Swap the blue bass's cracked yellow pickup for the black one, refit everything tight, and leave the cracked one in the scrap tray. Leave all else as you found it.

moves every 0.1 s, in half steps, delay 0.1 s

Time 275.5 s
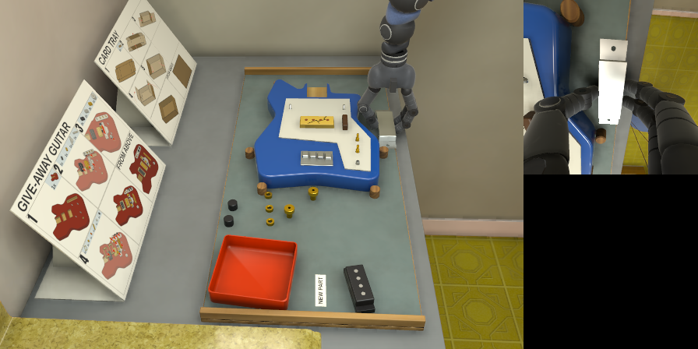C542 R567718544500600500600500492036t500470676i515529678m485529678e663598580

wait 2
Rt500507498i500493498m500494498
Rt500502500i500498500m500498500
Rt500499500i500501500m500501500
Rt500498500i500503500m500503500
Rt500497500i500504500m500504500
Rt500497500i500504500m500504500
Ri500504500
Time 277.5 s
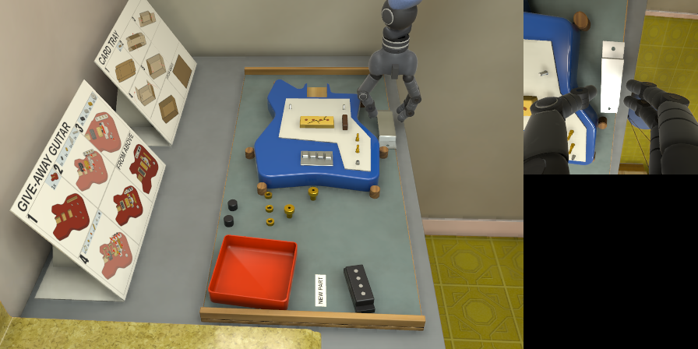C542 R566705544499600500600500492048t500465677i515535678m485534678e665592578

R443448479t500512500i500487500m500488500e447466475
R427476474i500487500m500488500e429474474
R425492476t500501500i500498500m500499500e425482474
R437496478t500504499i500496499m500496499
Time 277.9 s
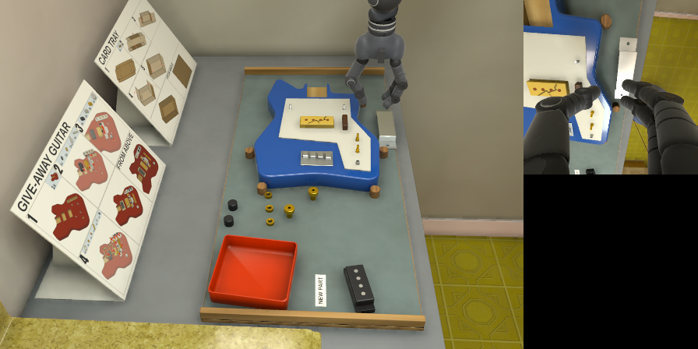C542 R553696539500600500600500492027t500475677i515524679m485524678e651585572

R449496481t500504500i500496500m500496500
R457498482t500504499i500496499m500496499
R467502486t500506498i500494498m500495498
R474506491t500501500i500499500m500498500
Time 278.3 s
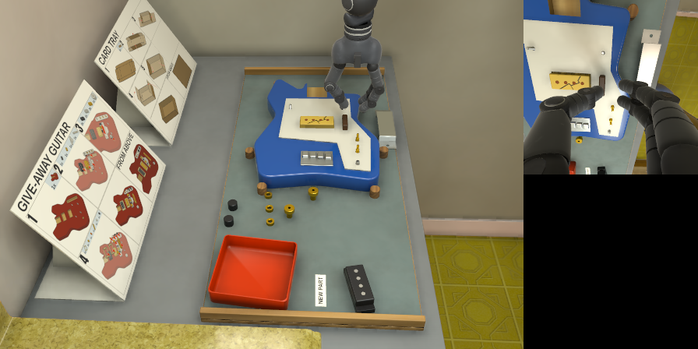C542 R542696536500600500600499492021t500477676i515521678m485521678e641584569

R488504493t500502500i500498500m500498500
Rt500505499i500496499m500496499
Rt500509497i500492498m500493498
Rt500498501i500502501m500501501
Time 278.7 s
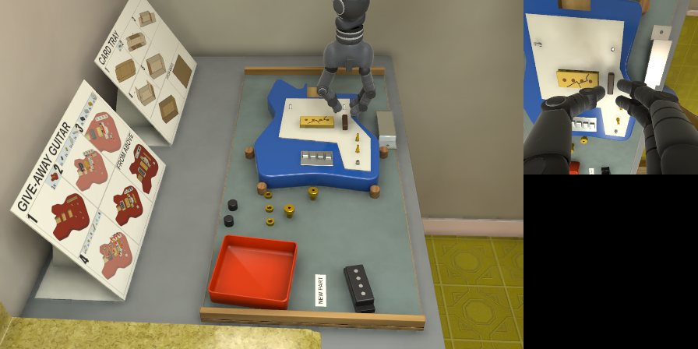C542 R539697535500600500600500492011t500484674i515516677m485517676e640584568

R500500498
R500516496
R502530496
R502534496
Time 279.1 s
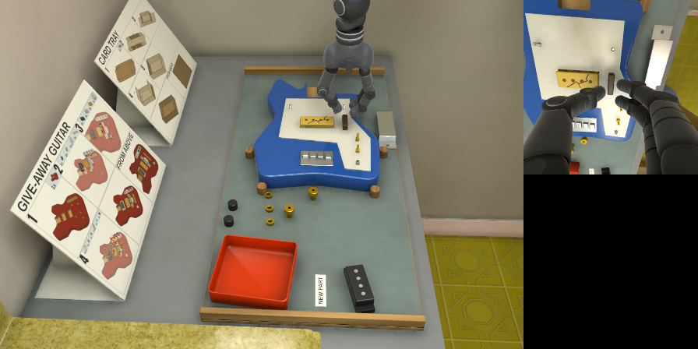C542 R539700535500600500600500492018t500479676i515520678m485519678e639586569

R502530496t500503500i500497500m500498500e492514504
R500518498t500502499i500497499
R500508498t500502500i500497500m500497500
R500504498t500501500i500498500
